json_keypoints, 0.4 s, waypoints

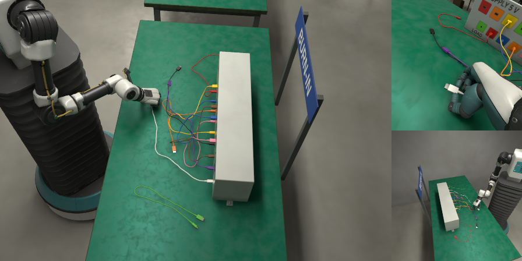R 354 -255 -4, 13 27 -95, 91 -41 1, 7, tips 18 27 106, 19 56 108, 6 43 74, -10 40 66, -21 39 59. Base. Camera -228 -1219 1344, 39 43 -82, 77 -64 3
{"arm": {"points": [338.5, -287.6, 110.1, 341.4, -249.6, -4.5, 366.4, -260.9, -4.3], "thumb": [17.8, 27.3, 105.8], "index": [18.5, 56.2, 107.9], "middle": [5.8, 43.3, 73.9], "ring": [-10.0, 40.3, 66.1], "little": [-21.0, 39.5, 59.2]}, "base": [0.0, 0.0, 0.000]}

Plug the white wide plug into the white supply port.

{"arm": {"points": [335.6, -287.1, 105.8, 340.9, -250.5, -8.8, 359.1, -258.7, -8.8], "thumb": [19.5, 47.1, 97.1], "index": [22.5, 39.2, 95.6], "middle": [5.8, 43.3, 71.4], "ring": [-9.9, 40.3, 63.2], "little": [-21.0, 39.5, 57.2]}, "base": [0.0, 0.2, 0.000]}
